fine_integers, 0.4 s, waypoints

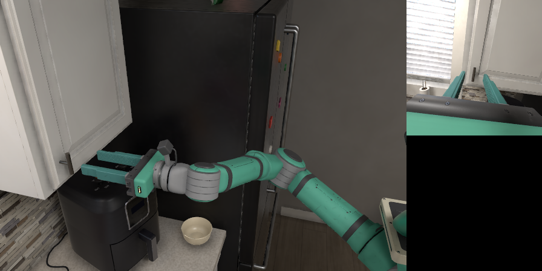R -26 785 580, 0 100 0, 100 0 0, 55. Camera -597 334 1019, 84 26 -47, 29 -96 0
-2562,78457,57952,-12074,-12092,-12114,5481

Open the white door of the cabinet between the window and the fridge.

-2405,86829,58306,-12064,-12099,-12116,2981
